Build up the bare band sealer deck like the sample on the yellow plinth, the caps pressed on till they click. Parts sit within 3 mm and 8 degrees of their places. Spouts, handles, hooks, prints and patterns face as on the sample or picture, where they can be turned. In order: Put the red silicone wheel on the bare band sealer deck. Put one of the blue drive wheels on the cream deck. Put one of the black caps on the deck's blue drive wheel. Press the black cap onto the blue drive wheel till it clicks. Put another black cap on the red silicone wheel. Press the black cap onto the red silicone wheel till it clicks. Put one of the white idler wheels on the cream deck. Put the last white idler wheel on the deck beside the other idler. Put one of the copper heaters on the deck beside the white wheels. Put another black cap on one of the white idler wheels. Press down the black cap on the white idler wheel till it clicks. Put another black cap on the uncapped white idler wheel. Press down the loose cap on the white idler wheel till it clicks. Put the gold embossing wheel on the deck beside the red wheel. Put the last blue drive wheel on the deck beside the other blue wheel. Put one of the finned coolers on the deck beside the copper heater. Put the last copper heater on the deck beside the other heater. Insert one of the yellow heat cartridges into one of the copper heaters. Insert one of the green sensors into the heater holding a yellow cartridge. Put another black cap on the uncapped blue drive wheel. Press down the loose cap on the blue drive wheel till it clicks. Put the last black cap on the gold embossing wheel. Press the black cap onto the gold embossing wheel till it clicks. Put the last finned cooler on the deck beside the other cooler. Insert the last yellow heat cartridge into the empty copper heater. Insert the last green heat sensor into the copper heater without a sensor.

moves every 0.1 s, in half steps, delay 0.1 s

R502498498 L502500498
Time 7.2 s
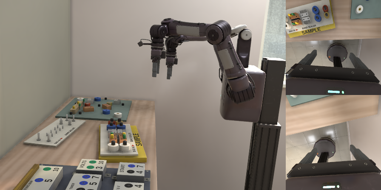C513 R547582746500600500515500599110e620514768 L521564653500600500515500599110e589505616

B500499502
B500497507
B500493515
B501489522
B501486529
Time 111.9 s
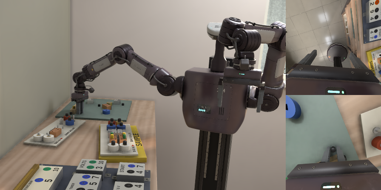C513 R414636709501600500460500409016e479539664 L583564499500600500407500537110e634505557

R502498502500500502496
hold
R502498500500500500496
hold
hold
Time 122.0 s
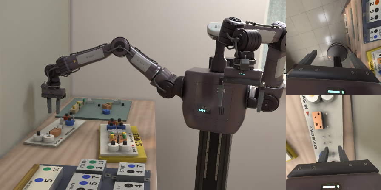C513 R394618644500600500401500515032e477529639 L583564499500600500407500537110e634505557

R514498603
R516498603
R516498603
R516498603
R516498603
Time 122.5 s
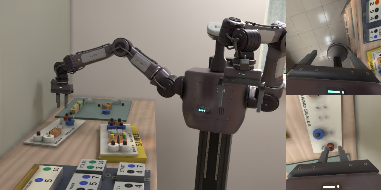C513 R397618672500600500401500515032e479530650 L583564499500600500407500537110e634505557

R514502603
R514506601
R514516591
R513524575
R509526548
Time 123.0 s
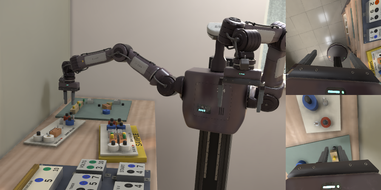C513 R400621699500600500401500515032e478538661 L583564499500600500407500537110e634505557

R505522522
R504512506
hold
hold
hold
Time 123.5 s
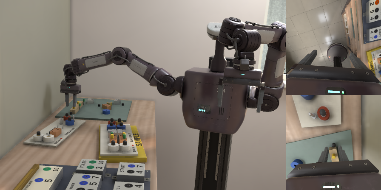C513 R401625703500600500401500515032e478542664 L583564499500600500407500537110e634505557

R502510504
R500524504
R500538502
R502544500
R504540500
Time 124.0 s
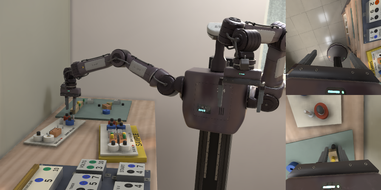C513 R401631704500600500401500516032e477545665 L583564499500600500407500537110e634505557

R504528500
R504512502
hold
hold
R502498500500500500496
hold
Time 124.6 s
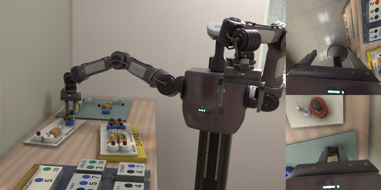C513 R401636704500600500401500516032e476548665 L583564499500600500407500537110e634505557

hold
hold
R504498500498500500496
hold
R502498502500500500496
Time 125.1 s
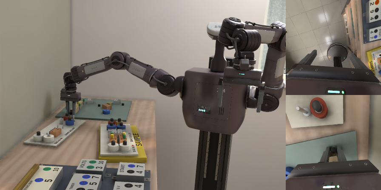C513 R401636704500600500401500516024e476549665 L583564499500600500407500537110e634505557

R502498502
R502498500500500500496
hold
R504498502500500502496
R504498502
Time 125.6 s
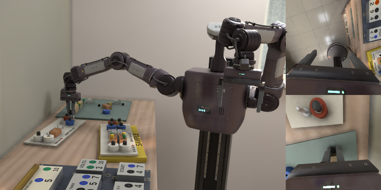C513 R401637704501600500401501516016e475549665 L583564499500600500407500537110e634505557

R504498500500500500496
R502498500
hold
hold
hold
R504484502
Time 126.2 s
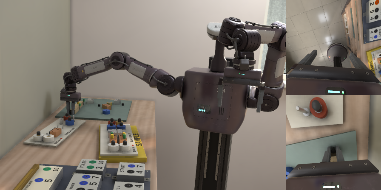C513 R401637704500600500401500516016e476549665 L583564499500600500407500537110e634505557

R504470502
R504452500
R504440498
R503434480
R501438456
